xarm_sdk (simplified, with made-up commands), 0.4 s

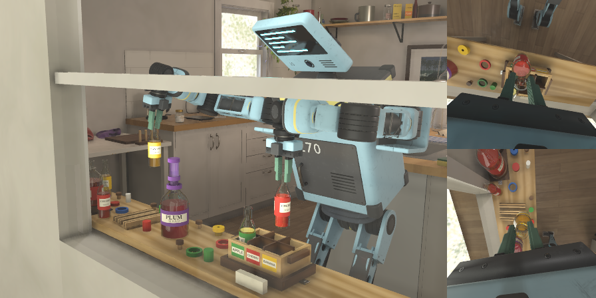R 369 -595 369, 4 -20 -98, -99 -15 -1, 25. L 300 -14 254, 0 0 -100, 3 100 0, 25. Base. Camera 1435 872 599, -69 -70 -18, -71 70 0
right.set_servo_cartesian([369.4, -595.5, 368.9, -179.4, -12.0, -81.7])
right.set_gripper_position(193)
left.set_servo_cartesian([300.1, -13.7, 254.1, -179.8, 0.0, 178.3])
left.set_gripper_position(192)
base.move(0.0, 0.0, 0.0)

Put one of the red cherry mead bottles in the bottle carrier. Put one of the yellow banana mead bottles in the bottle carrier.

right.set_servo_cartesian([332.9, -504.8, 340.8, -179.5, -11.8, -81.7])
right.set_gripper_position(90)
left.set_servo_cartesian([367.9, 21.1, 290.3, -179.7, 0.1, 178.3])
left.set_gripper_position(94)
base.move(-0.1, 0.1, 0.0)
